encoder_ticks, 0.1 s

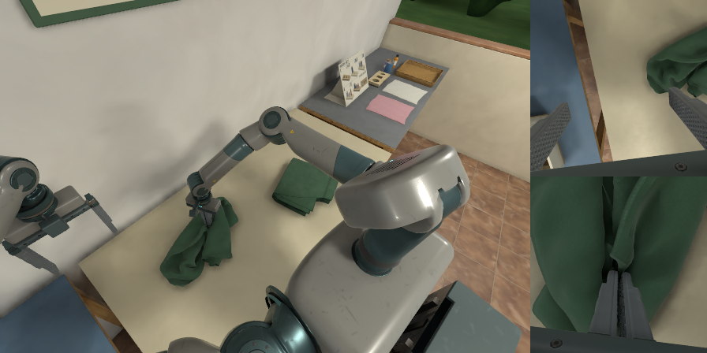R joints 94 -3 -127 79 -78 54 -44, 595 76 38, 1 0 -100, 85 53 1, 4. L joints 100 66 -78 109 101 -109 55, 519 420 379, -1 0 -100, 18 -98 0, 128. Torso joints 765. Base. Camera 58 263 955, 48 -45 -75, -64 -77 5
3115,2013,603,2951,1158,2665,1544,4,3190,2799,1163,3283,3202,806,2674,128,765,0,0,2048

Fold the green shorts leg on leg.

3146,2023,620,2978,1172,2684,1548,0,3192,2810,1171,3288,3216,820,2717,128,765,0,0,2048
